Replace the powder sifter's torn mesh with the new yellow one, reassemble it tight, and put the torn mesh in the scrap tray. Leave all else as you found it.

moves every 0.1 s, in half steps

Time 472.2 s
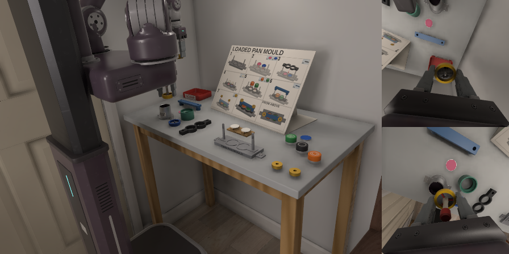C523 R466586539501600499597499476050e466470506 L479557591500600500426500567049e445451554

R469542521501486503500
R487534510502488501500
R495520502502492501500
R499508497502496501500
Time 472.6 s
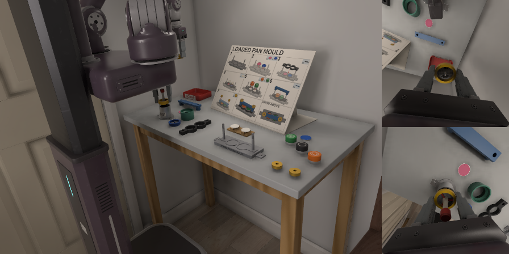C523 R460594543500600499599500486050e463477509 L479557591500600499426500567049e445451554

hold
hold
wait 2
L500498496
R502500496 L502498495
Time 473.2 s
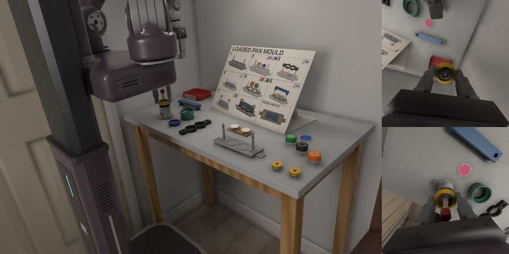C523 R460595543500600500599500487050e463477509 L479557591500600499426500567049e445451554

L502498495
hold
hold
R500504496
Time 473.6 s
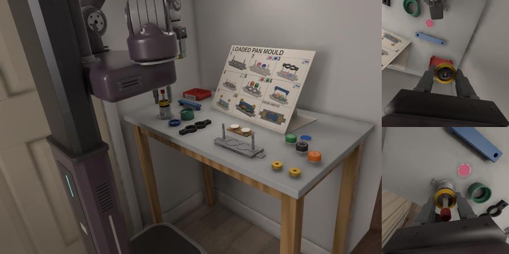C523 R460595543500600500599500487050e463477510 L479557591500600499426500567049e445451554

R500510496
R500512496
R500510496
hold
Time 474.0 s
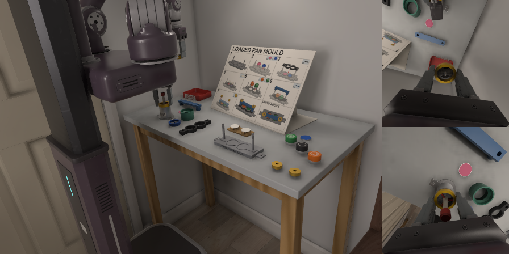C523 R460598543500600500599500487050e463480510 L479557591500600499426500567049e445451554

R499500497
hold
hold
R501498498500500500516
hold
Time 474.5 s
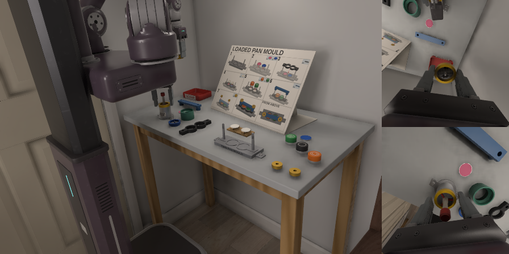C523 R460598543500600500599500487066e463480510 L479557591500600499426500567049e445451554

hold
hold
R499496497
R499476497
R499454497
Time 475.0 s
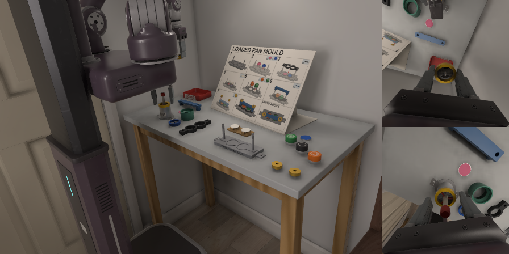C523 R460594543500600500599500487066e463478510 L479557591500600499426500567049e445451554

R502430496
R509418495500502500512
R537432486500506500500
R566458475500510500500
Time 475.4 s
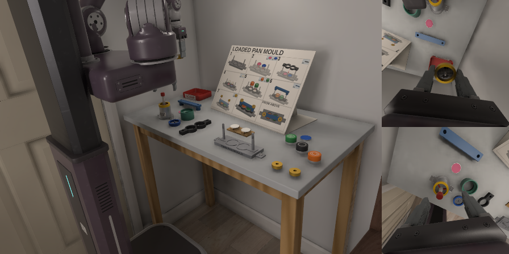C523 R466580541500600501599500484078e466466504 L479557591500600499426501567049e445451554

R585486468500516500500
R590510466498522499500
R575546470498524499500
R552574477499526497500
